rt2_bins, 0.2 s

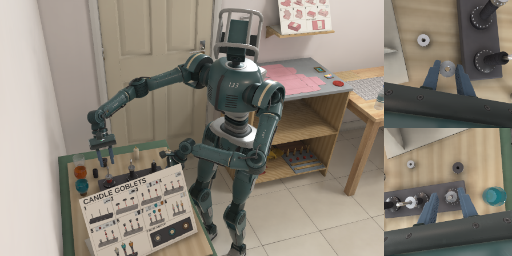R 664 -204 1023, 18 46 -87, 93 -37 -1, 38. L 500 -16 939, 38 -34 -86, -66 -75 1, 30. Base. Camera 1420 933 2115, -63 -54 -56, -67 75 3

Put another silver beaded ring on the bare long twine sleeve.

0 128 128 128 128 128 128 167 112 111 153 128 127 111 207 128 128 128
